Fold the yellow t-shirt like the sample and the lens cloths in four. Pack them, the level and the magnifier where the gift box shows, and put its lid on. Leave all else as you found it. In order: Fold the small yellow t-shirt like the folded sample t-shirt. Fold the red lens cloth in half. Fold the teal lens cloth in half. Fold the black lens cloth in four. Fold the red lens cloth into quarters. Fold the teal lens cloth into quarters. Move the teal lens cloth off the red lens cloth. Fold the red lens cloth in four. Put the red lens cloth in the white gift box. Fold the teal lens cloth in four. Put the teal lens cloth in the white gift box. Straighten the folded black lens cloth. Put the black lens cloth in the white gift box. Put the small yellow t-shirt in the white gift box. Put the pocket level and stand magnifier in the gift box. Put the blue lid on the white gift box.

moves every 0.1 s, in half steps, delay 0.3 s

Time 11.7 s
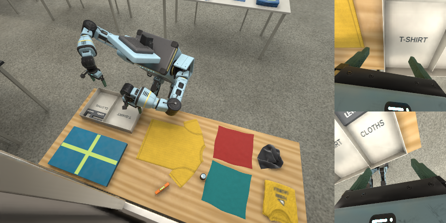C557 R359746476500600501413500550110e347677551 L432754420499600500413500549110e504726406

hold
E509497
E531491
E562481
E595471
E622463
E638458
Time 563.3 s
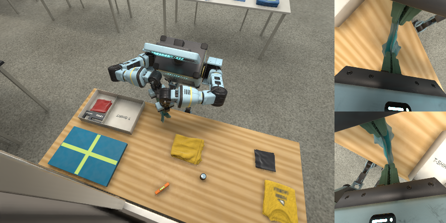C557 R481738423507599488412500452003e408702459 L491737404493599512588500548002e572693403

R503488497500464500500 L520490516500464500500e530482507
R503488497498464501500 L522488516500464500500
R503490497498464501500 L521488518502464499500
R503488497500464500500 L521488518502464499500
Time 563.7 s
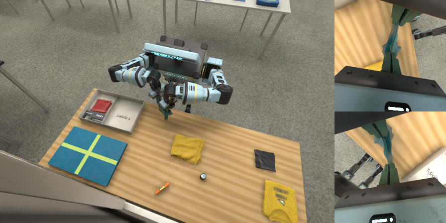C557 R482735422510599490429500430003e409703458 L496734408490599510571500570002e579689404

R503488497500464500500 L520488516499464498500
R503488495500464500500 L521488514499464498500
R501490497500472500500 L517490513500472500500e518498503
R500494500500480500500 L513494508500480500500e512506498
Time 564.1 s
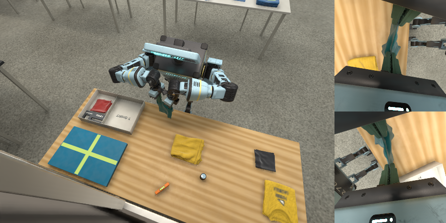C557 R483732422512599493451500413003e410704457 L500731411488599507550500587002e585686406

L509498503499490498500e506504498
R496498499501498502500
hold
L503504497501500497500
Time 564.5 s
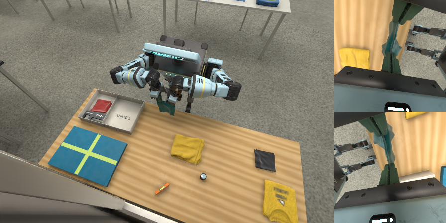C557 R483731421514599495468500405003e411704456 L503729414486599505533500594002e588685406

hold
hold
hold
hold
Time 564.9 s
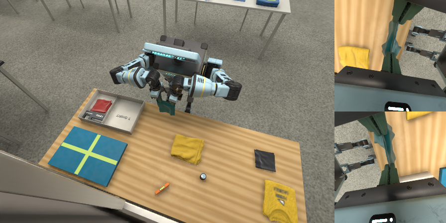C557 R483731421514599496469500405003e411704456 L503729414486599505531500595002e588686406

hold
hold
hold
hold
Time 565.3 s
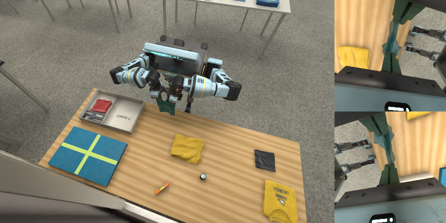C557 R483731421514599496469500405003e411704456 L503729414486599505531499595002e588686406

hold
hold
hold
hold
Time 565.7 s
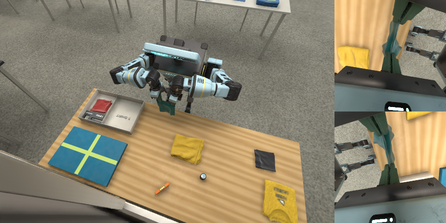C557 R483731421514599496469500405003e411704456 L503729414486599505531499595002e588686406

hold
B500499500
B500498500
B500495500
B499492500
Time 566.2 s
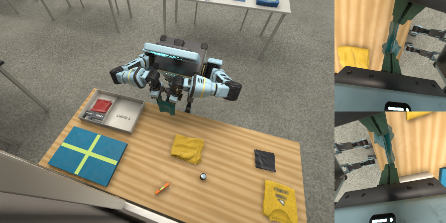C557 R483731421514599496469500405003e411704456 L503729414486599505531499595002e588686406

B499490500
B499488500
B499486500
B498483500
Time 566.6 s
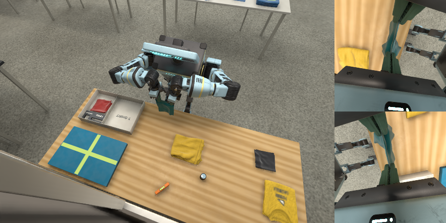C557 R480731422514599496469500405003e409704457 L501729415486599505531499595002e585686407

B498480500
B498478500
B498477500
B498475500
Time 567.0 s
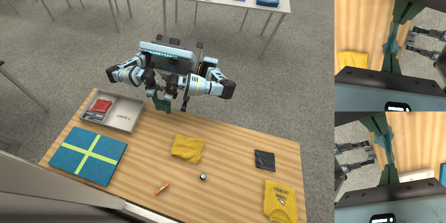C557 R474731425514599496469500405003e402704460 L494729418486599505531499595002e578686410

B498473500
B498471500
B497469500
B497468500
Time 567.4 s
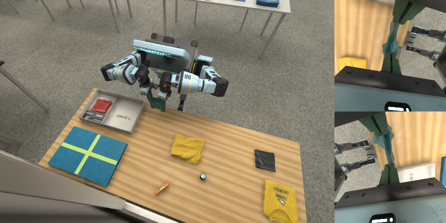C557 R464731429514599496469500405003e392704464 L484729423486599505531499595002e568686415

B497466500
B497465500
B497464500
B497463500
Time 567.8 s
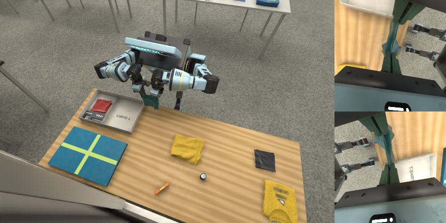C557 R452730434514599496469500405003e382704469 L472729428486599505531499595002e558686419

B497462500
B497461500
B497461500
B496461500
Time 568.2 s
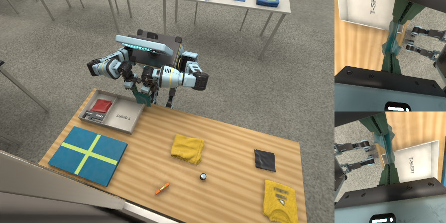C557 R438731441514599496469500405003e367704475 L458729434486599505531499595002e544686425

B496461500
B497460501
B497460501
L501502497 B497461500
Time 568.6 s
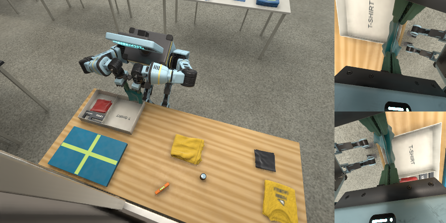C557 R422731448514599496469500405003e352704482 L442729441486599505531499595002e528686432

B496461500
B496462500
B497463500
B497464500
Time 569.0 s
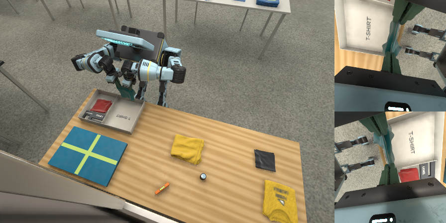C557 R404731456514599496469500405003e332704491 L424729449486599505531499595002e508686441

B497465500
B497466500
B497467500
B497469500
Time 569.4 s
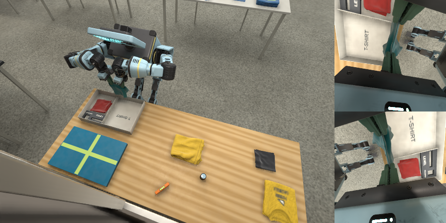C557 R390731461514599496469500405003e320704496 L411729455486599505531499595002e497686446

B498470500
B498472500
B498474500
B498476500
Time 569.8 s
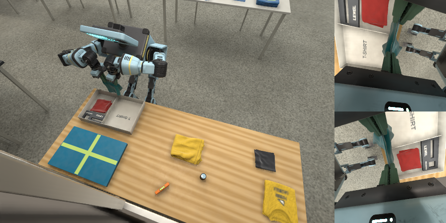C557 R377731467514599496469500405003e307704501 L397729461486599505531499595002e483686452

B498478500
B498480500
B498482500
B499484500
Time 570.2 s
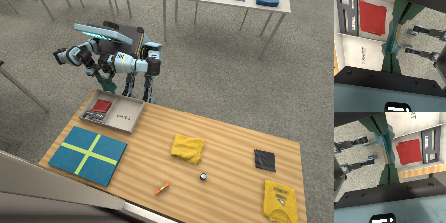C557 R367730472514599496469500405003e296704506 L387729465486599505531499595002e472686457

B499487500
B499489500
B499492500
B500495500
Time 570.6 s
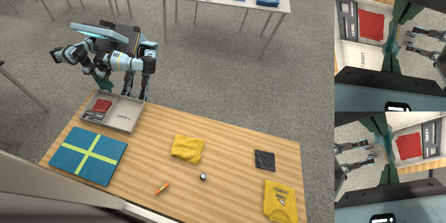C557 R360730475514599496469500405003e289704509 L380729468486599505531499595002e465686460

B500497500
hold
hold
R500500500500500500500 L500500500500500500500
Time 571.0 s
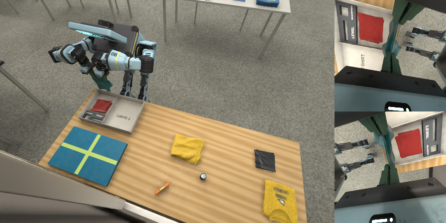C557 R357730476514599496469500405003e285704511 L377729469486599505531499595002e461686461

R500500500 L500500500
hold
hold
hold
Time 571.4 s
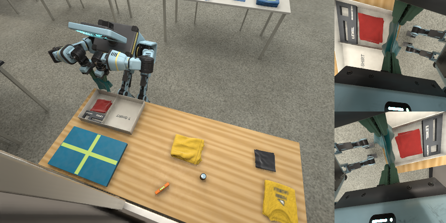C557 R357731476514599496470500405003e285704511 L377729469486599505531499595002e461686461

hold
hold
R502504512502500499500 L506506511501500497500
R506510525504500499500 L510512524503500497500
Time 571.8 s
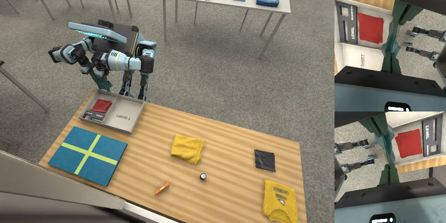C557 R357731476514599496469500405003e285704511 L377729469486599505531499595002e461686461

R509518539506502500500 L514520537505502496500
R512524549510502499500 L517526545509502495500
R512532549512502498500 L518532547511500494500
R510538543512500498500 L516540541511500494500e505510496
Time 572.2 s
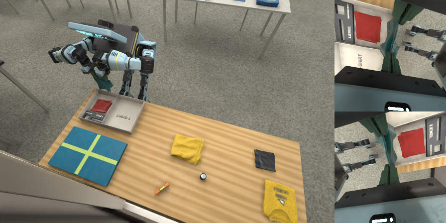C557 R358732480514599497469502405003e285705511 L378731473487599507531498595002e462686461

R507544534511500496500 L513546532511500496500
R505548522511500496500 L511548520511502496500
R497546499508500499500 L503548497507502496500
R488540477504502501500e496518501 L494542477
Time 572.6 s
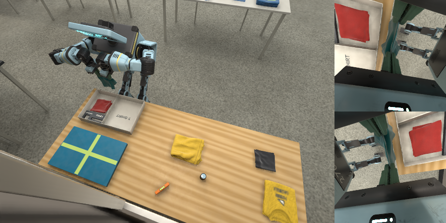C557 R361739489516599505469510405003e283709511 L381738482489598514531490595002e463688460

R482526458 L488528458
R479514448 L484516446
R480512446502500499500 L486514444501500497500e485512494
R480514446504500499500 L486516446505500496500e484510495
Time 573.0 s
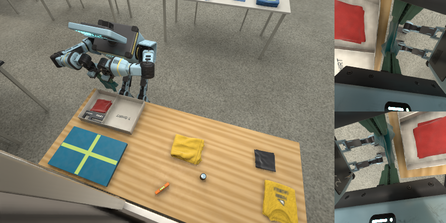C557 R360748487518598510469515406003e282716511 L381747480491598518531485594002e462694458

R481516447508500499500 L486516446507500496500
R479516448510500499500 L487518447509500495500
R479518448509502497500 L487522447509500495500
R481522449509502497500 L487524447509502495500
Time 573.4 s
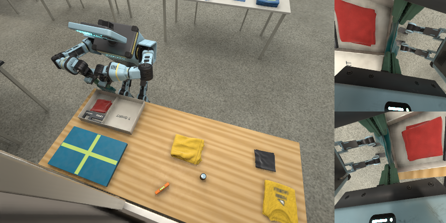C557 R357751476519597512470518406003e283718510 L377750469492597521531482594002e459697457

R482528453508500499500 L488528451509502495500
R481532454508500499500 L489534455509500495500
R481536456508502499500 L489538455507500496500
R481536456508502499500 L488538456507502496500e466522499
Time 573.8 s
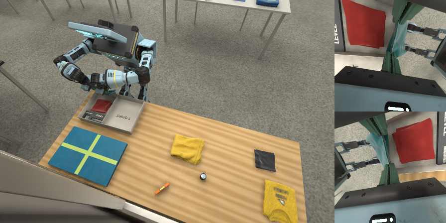C557 R353756463522595520470526408003e288722506 L373755457494595529530474592002e452704454

R482536458508500499500 L489540455507502496500
R482538458508500497500 L490540457508500497500
R482538458508502497500 L490540457508500497500
R482538458506502500500 L490540457507500496500
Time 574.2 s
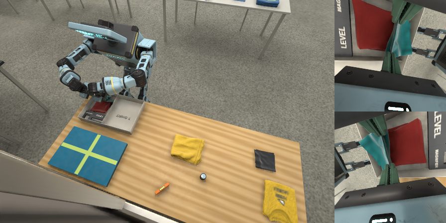C557 R350763455523594526471532410003e292725504 L370761448496594534530468590002e446709454

R482540458504500501500 L490540457505502496500
R482538459504500501500 L490540457503502497500
R484530465 L492532463
R487522475 L496524474
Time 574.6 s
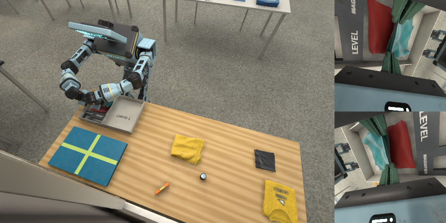C557 R347771446525592531472538412003e300728500 L367769439497592540529462588002e437715454

R491512486 L499514485499500498500
L503506495
hold
hold
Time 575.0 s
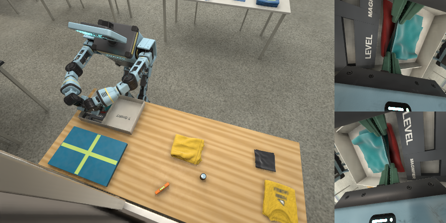C557 R345777439526591532472539412003e310729496 L365775433498591541529461587002e428721456

R492500496499502503515 L504504494497502499516
R490500495497502503525 L504504492496502499526
R491500492493502504500 L501502491492502501500
R495500491487502506506e477490506 L497500491487502504507
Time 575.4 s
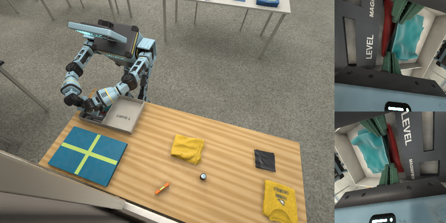C557 R344777439525591532471538412009e311729496 L365775432499591540529462588008e427721457

R496500487483500506500 L496502487483500506500e526482496
R494500483481500506500 L494502483481500506500
R494500481481500506500 L494500481481500506500
R491496480479500507507 L493494479479500507507
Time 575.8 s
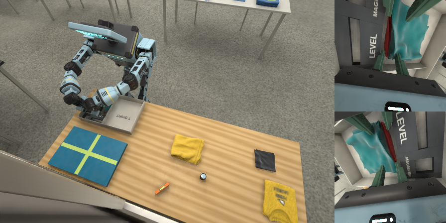C557 R343777437522594525469531410030e308728497 L365776430497594533530469590029e429720456

R492476484479500507500 L496474480479500507500
R491450490481500506503 L502452487479500507503
R491424505481500506500 L510426499479500507500
R494412519481500506500 L518414509481500506500e551438502
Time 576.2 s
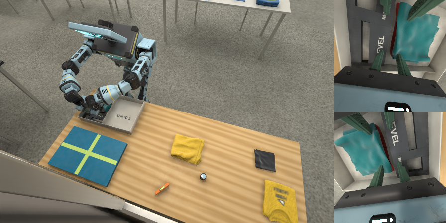C557 R341776433517598510469516406037e303727499 L363775426492598519531484594036e433717455

R497442516489500504500 L512442511e531456505
R498480507 L504480505
L499504498500502500500
hold
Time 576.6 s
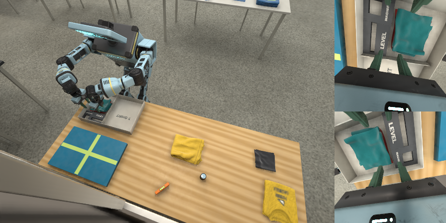C557 R340759435513599496468500405040e294718503 L366758427487599504531500595039e444704455

L500498500500500500500
hold
L500500500
hold
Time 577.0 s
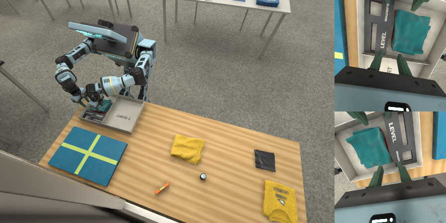C557 R340759435513599496468500405040e294718503 L366759426487599504532500595039e444705455

B500501500
B500502500
B500503500
B499505500
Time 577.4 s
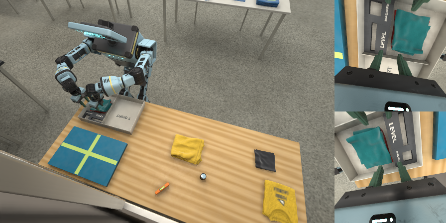C557 R340759435513599496468501405040e294718503 L366758426488599504532500595039e444704455

B499506500
B499507500
B500508500
B500510500
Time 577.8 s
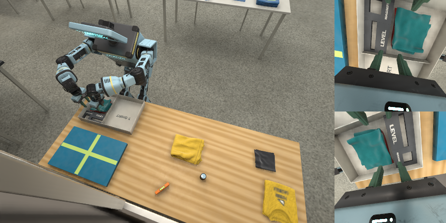C557 R342759435513599496468501405040e296718503 L368758426488599504532500595039e446704455

B499511500
B498511500
B499512500
B499514500
